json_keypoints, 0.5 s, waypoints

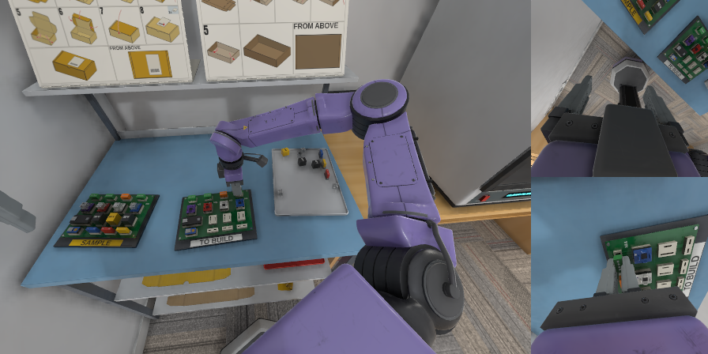R 510 -209 49, 0 0 -100, -90 45 0, 13. L 441 210 309, 0 0 -100, 0 -100 0, 94. Base. Head -35 48. Camera 115 -46 571, 55 -39 -74, -58 -82 0
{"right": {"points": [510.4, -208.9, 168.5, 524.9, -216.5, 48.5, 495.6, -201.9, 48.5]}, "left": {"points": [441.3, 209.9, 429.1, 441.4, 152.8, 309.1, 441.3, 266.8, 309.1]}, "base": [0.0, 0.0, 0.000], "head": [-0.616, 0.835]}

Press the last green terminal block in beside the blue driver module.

{"right": {"points": [510.1, -209.7, 147.5, 518.9, -214.4, 27.5, 501.0, -205.5, 27.5]}, "left": {"points": [441.2, 209.8, 429.1, 441.4, 152.8, 309.1, 441.3, 266.8, 309.1]}, "base": [0.0, 0.1, 0.000]}
